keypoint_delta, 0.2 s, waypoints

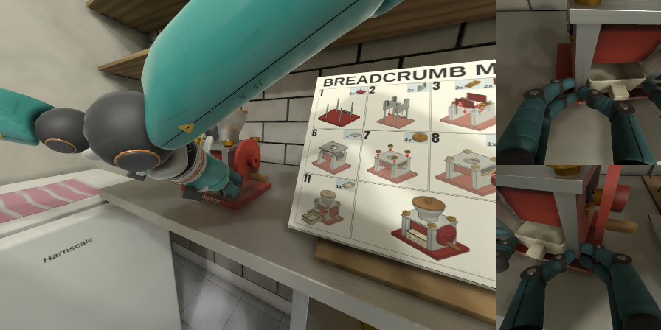R -48 137 346, 24 55 80, 96 0 -29, 6, tips 0 -13 145, 12 10 146, -12 9 146. L -154 139 417, 57 55 62, 74 -1 -67, 0, tips 0 7 141, 12 -12 147, -12 -6 145. Base. Head 18 14. Camera 187, 0 24 97, 100 0 0

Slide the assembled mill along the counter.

R523505536514490503503490504t500510497i500493497m500495498 L520504531502490504502490504t500501502i500506498m500501500 B500500500 E498500
